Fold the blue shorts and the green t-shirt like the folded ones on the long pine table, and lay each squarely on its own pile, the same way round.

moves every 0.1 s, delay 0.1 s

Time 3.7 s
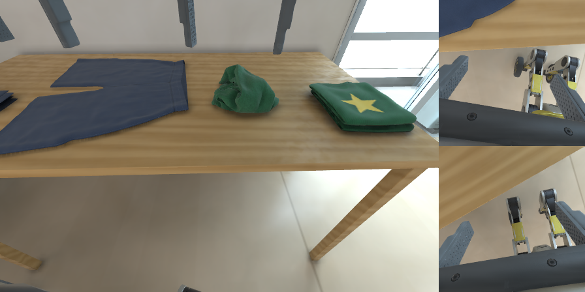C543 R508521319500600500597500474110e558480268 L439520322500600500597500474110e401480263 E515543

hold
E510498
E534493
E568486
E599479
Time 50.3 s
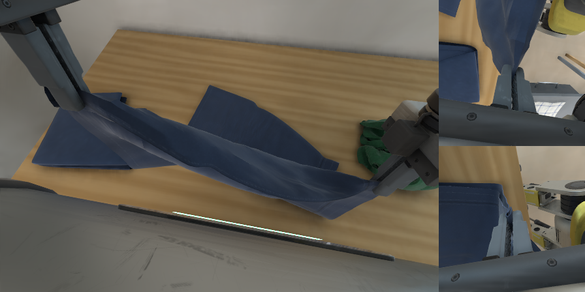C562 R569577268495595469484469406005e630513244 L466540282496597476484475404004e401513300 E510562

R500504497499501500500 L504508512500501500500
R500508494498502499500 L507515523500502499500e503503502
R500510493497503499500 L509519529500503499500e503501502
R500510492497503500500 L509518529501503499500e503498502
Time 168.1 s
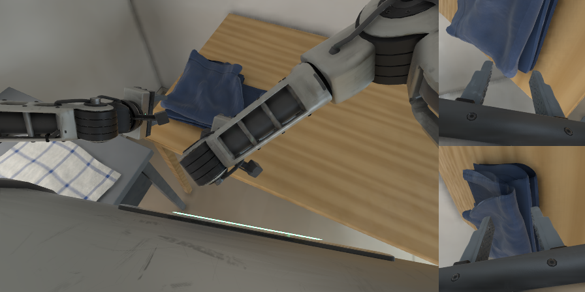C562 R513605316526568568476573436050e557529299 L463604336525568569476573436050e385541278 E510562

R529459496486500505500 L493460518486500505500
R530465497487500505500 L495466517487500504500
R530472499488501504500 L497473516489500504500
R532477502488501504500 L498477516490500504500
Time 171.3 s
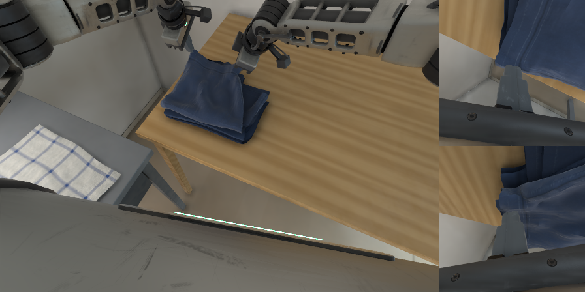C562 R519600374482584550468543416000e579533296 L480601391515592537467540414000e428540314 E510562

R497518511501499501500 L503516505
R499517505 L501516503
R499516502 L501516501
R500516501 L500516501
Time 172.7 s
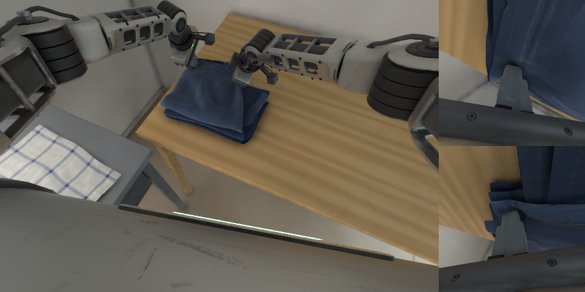C562 R517616379480583551468544416000e569545296 L482617394515591538467541415000e437547314 E510562

R500505500 L500505500
R500505501 L499505501
R501505501 L499505501
R500505500 L500506500
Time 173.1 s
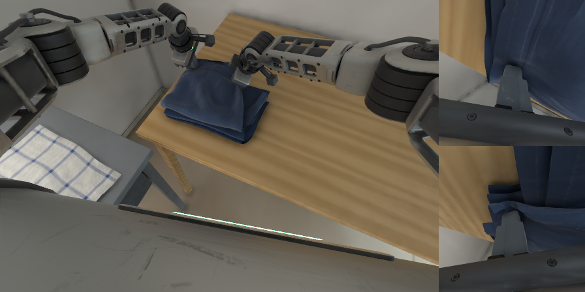C562 R517618379480583551468544416000e568546296 L482618394515591538467541415000e437548314 E510562

R500504500
hold
L499503500
hold
hold
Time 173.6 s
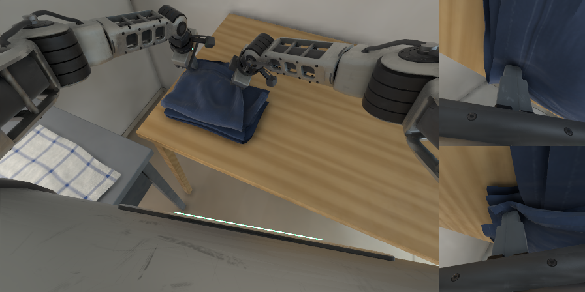C562 R517619379480583551468544416000e568547296 L482619394515591538467541415000e438549314 E510562

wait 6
R501492499499500500500 L499492499
R501482498498501500500 L499481498499500501500
R501475498498501499500 L499475498498500501500
R500474497497500499510 L500473498498499501510
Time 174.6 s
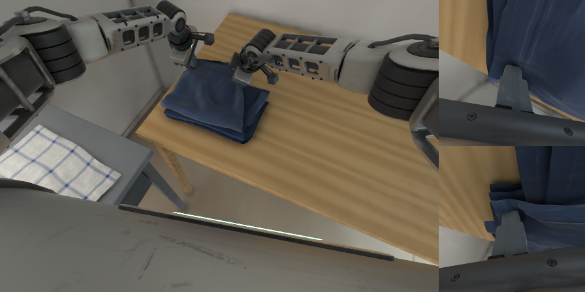C562 R517615378480584550468543416000e569545296 L481615394514592537467540414000e436547314 E510562

R502474496496500498506 L499473497497498501506
R503474494496499498509 L499473495497497501509
R508473489495497497500 L498472492496496501500
R515471484493495496511 L496471489495494501508
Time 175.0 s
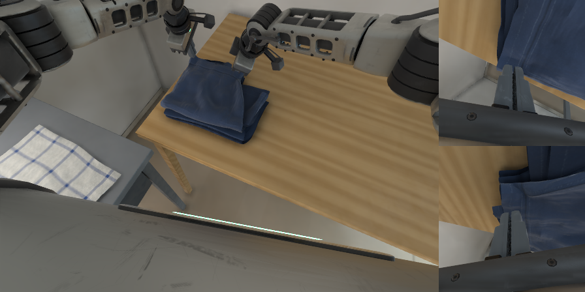C562 R518604376482587546469540414002e572538297 L481604392512593534469536412006e433541315 E510562

R521470479492495495500e523474496 L495470486495493501500e490481501
R525470475493495495506 L495470483495493501505
R530470471493495495500 L494470480495494501500
R533470469492495495505 L493470478495494501506
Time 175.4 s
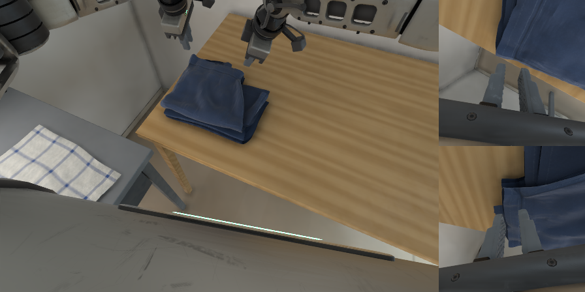C562 R526592368485592536478533408019e582527295 L479591387508595529477530407019e429534315 E510562

R535470468492495495500 L492470477495493501500
R535470467492495496506 L491470477494493501505
R535471468492495496500 L491471476494493501500
R535472470493495495506 L490472476495493501506
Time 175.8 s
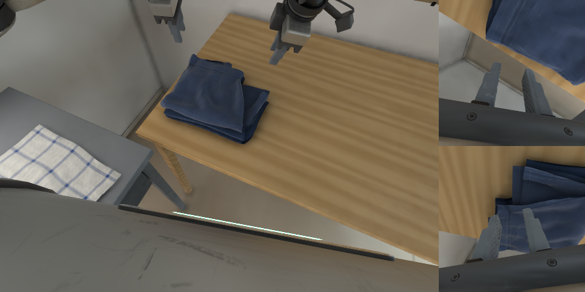C562 R541578354489596525486524404030e597519289 L476578377504597522486523404030e423528314 E510562

R533473472493493495500 L490473477495492501500
R532474474494490496506 L489475476495490500506e489486495
R532476475495489497500 L489476475494488499500
R533476474495489497506 L487476473494488499506
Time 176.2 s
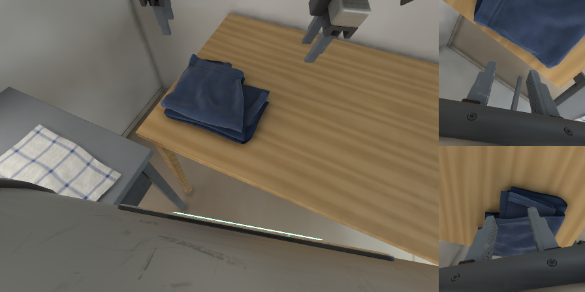C562 R555567342493599516498515401042e607512280 L472567367501599516498516401042e417523311 E510562

R533476474495488497500 L487476472495488500500
R533477475495488497506 L487477471495488500506
R534478475495488497500e515491478 L487477470495488499500
R534477474495488496506 L486477470495488499506
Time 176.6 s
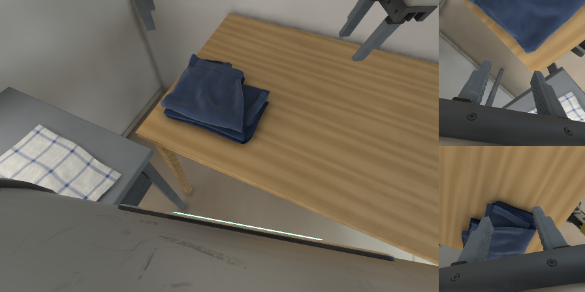C562 R569557331495600508516509402054e616509270 L466556355499600508516508402053e411519308 E510562

R533476474495489496500 L486477470495488499500e485483487
R531479476496490497500 L488479473495489500500e485479485
R520487485497493498500 L492487483496493500500e492486491
L497496494498498500500
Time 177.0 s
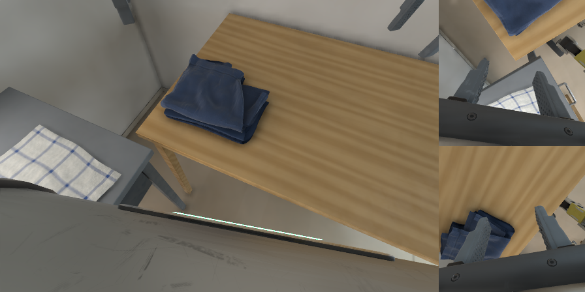C562 R583547320499600501532501405060e621507260 L460547342500600502533502406059e404513302 E510562

R500500501
hold
hold
B500500497
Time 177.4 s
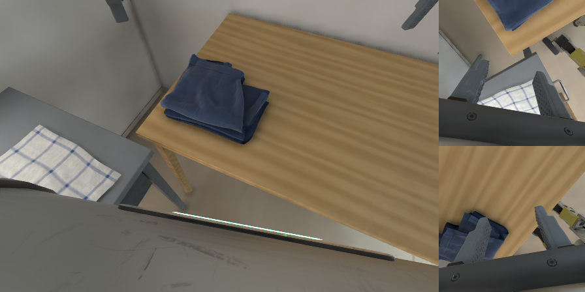C562 R584546319500600500535500406060e622507259 L459546341500600500535500406059e403512301 E510562

B500500492
B501500486
B502500480
R501500500 L501500500 B502500474
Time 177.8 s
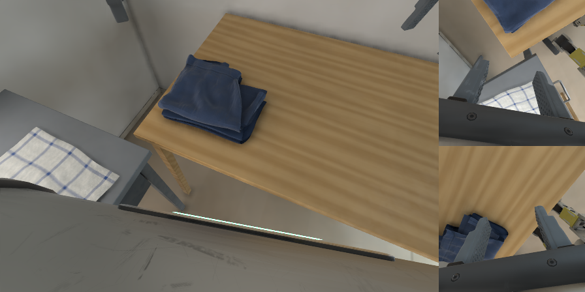C562 R584546319500600500535500406060e622507260 L460546341500600500534500406059e403512301 E510562

B502500468
L501499500 B502500462
B503500457
B503500452
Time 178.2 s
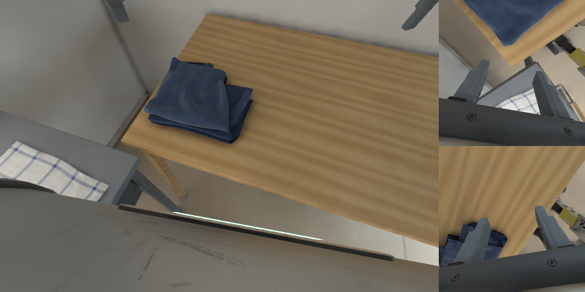C562 R585546319500600500535500406060e622507259 L460546341500600500535500406059e403512301 E510562

B504500447
R501500499 B504500442
L501500500 B504499438
B504499434
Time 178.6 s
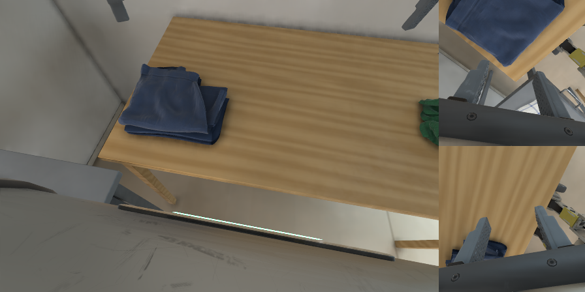C562 R585546319500600500534500406060e622507259 L460546341500600500534500406059e404512301 E510562

B504500430
B505500426
B505500423
B505500421
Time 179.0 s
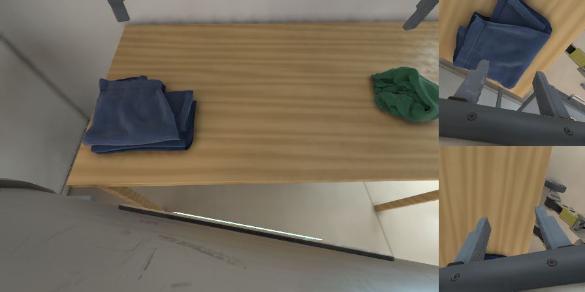C562 R585546319500600500535500406060e622507259 L460546341500600500535500406059e404512301 E510562

B505499418
B506499416
B506500415
B506500414
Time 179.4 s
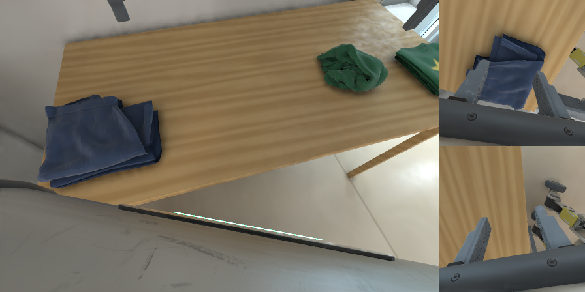C562 R585546319500600500535500406060e622507259 L460546341500600500534500406059e404512301 E510562

L500500500 B506499413
B506499413
B505500413
B505500413
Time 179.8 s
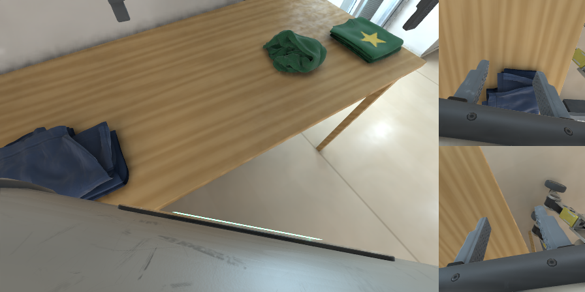C562 R585546319500600500534500406060e622507259 L460546341500600500534500406059e404512301 E510562

B505500414
B506499415
B506499417
B505500420
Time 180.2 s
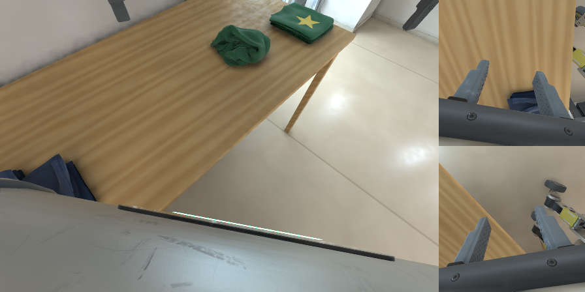C562 R585546319500600500535500406060e622507259 L460546341500600500535500406059e404512302 E510562

B505500423
L499500499 B505500425
B505499428
B504500432
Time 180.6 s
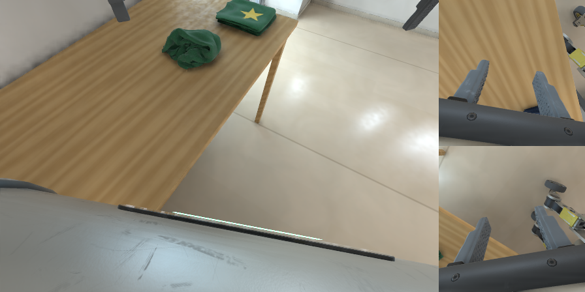C562 R585546319500600500535500406060e622507259 L460546341500600500534500406059e404512302 E510562

B504500436
B504500440
L499500500 B504500445
B503500450
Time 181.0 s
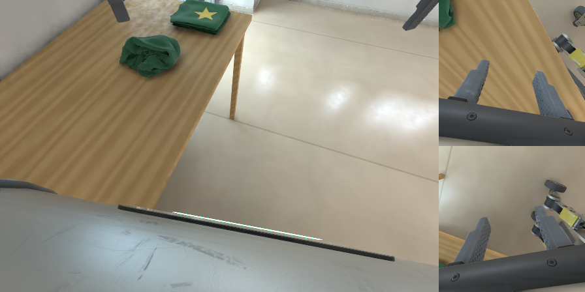C562 R585546319500600500535500406060e622507259 L460546341500600500534500406059e404512302 E510562

B503500455
R499500500 B503499460
B502500465
B502500471
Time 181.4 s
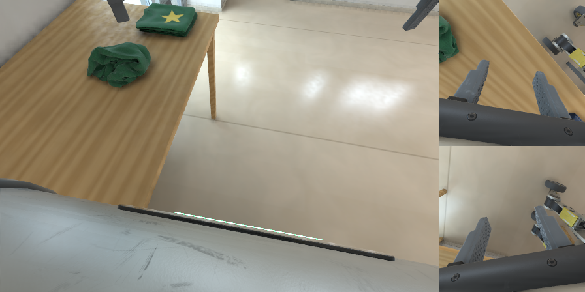C562 R585546319500600500535500406060e622507259 L460546341500600500534500406059e404512301 E510562

B502500477
L499500500 B501500483
R499500501 L499500500 B500500489
hold
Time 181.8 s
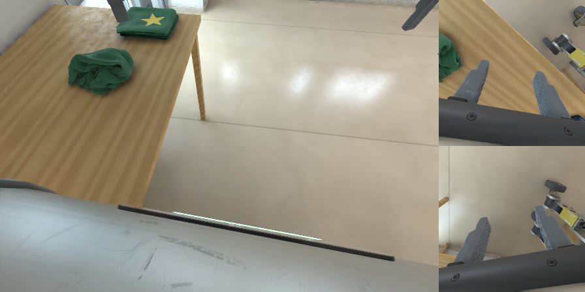C562 R585546319500600500535500406060e622507259 L460546341500600500534500406059e403512301 E510562

B504500499
B513500500
B524500500
B534500500
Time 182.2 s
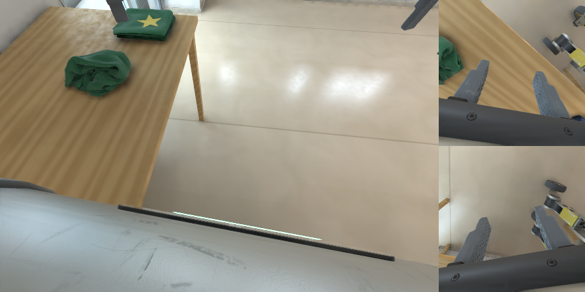C562 R584546319500600500534500406060e622507260 L460546341500600500534500406059e403512302 E510562

B543500500
B551500501
B558500501
B563500500
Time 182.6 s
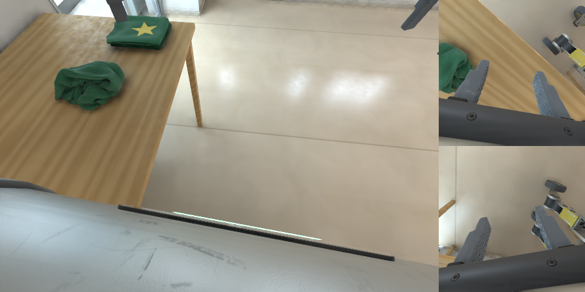C562 R584546319500600500535500406060e622507260 L460546341500600500534500406059e403512302 E510562

B566500500
B568500501
B569500501
B568500500
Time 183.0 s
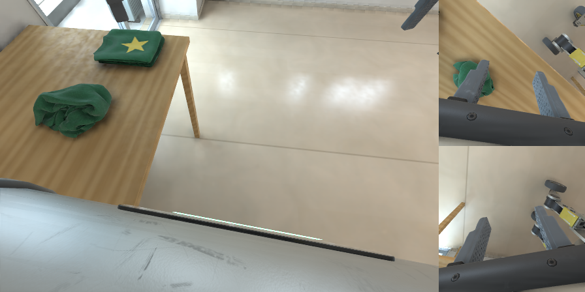C562 R584546319500600500535500406060e622507260 L460546341500600500534500406059e403512301 E510562

B565500500
B560500500
B554500501
B547500501
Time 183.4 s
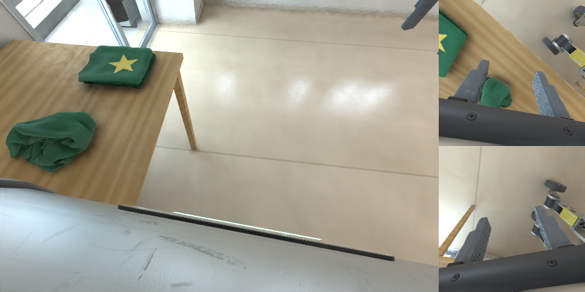C562 R584546319500600500535500406060e622507259 L460546341500600500535500406059e403512301 E510562

B539500500
B529500500
B518500500
B507500500
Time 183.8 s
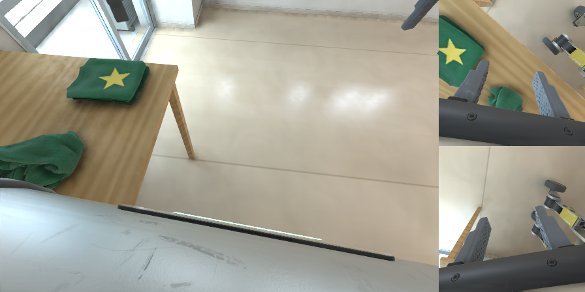C562 R584546319500600500535500406060e622507259 L460546341500600500535500406059e403512301 E510562

B501500503
B500500509
B501500515
B502500522
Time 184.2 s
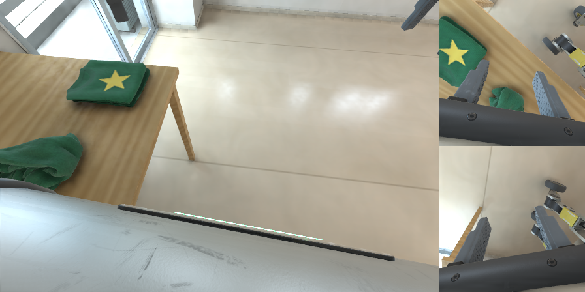C562 R584546319500600500535500406060e622507260 L460546341500600500534500406059e403512302 E510562

L499500500 B502500529
B503500536
R499500501 B503500541
B504500547
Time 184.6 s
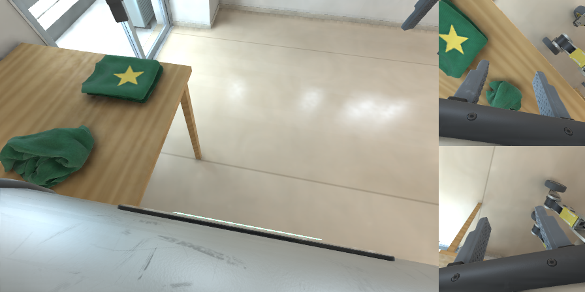C562 R584546319500600500535500406060e622507260 L459546341500600500535500406059e403512301 E510562

B504500553
L499500500 B504500559
B504501563
B504501567
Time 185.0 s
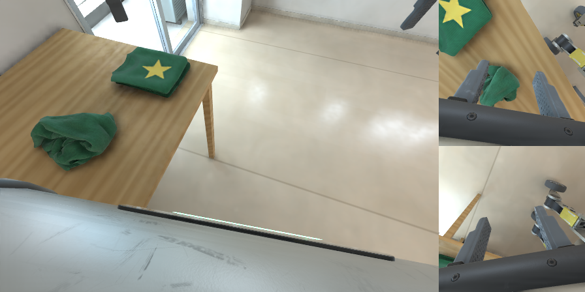C562 R584546319500600500535500406060e622507260 L459546341500600500534500406059e403512301 E510562

B504500572
B505500576
L500500499 B505500578
R499500501 B505501581
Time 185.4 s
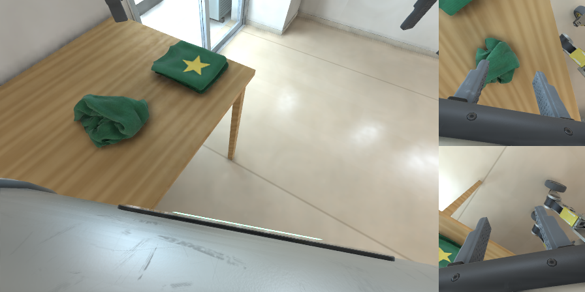C562 R584546319500600500535500406060e622507260 L459546341500600500535500406059e403512301 E510562

B505501583
B506500585
B506500586
L500500500 B506500587
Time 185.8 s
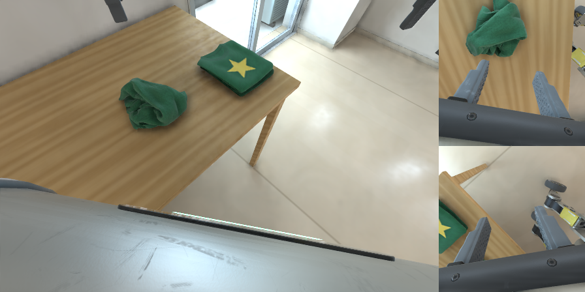C562 R584546319500600500534500406060e622507260 L459546341500600500535500406059e403512301 E510562

B506501586
B505501586
B505500585
B505500583
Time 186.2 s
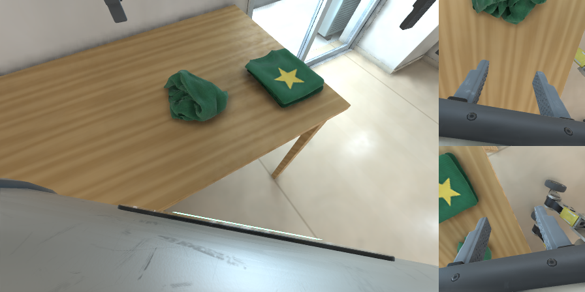C562 R584546319500600500534500406060e622506260 L459546341500600500534500406059e403512301 E510562

B506500581
B505501578
B505500575
B505500571
